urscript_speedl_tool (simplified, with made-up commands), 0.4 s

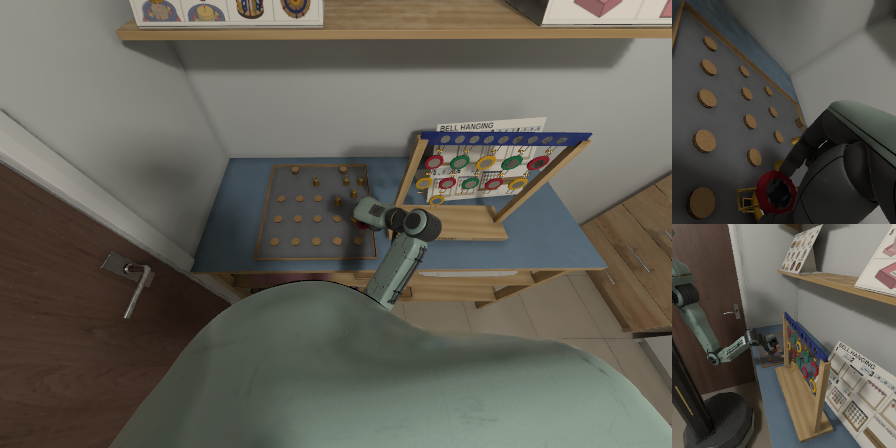R 94 652 429, -1 92 39, -83 -22 50, 28, tips 20 23 149, 20 86 150, 8 53 77, -14 50 70. Base. Camera 1549, 0 84 54, 100 0 0

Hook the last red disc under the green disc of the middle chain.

speedl(in_tool([-0.080, -0.202, -0.077, -0.46, -0.57, -0.02]), a=5)
rq_move(226)
set_thumb([0.000, 0.000, 0.000])
set_index([0.000, 0.000, 0.000])
set_middle([0.000, 0.003, -0.002])
set_ring([0.000, 0.002, -0.003])
set_base([0.000, 0.000, 0.000])
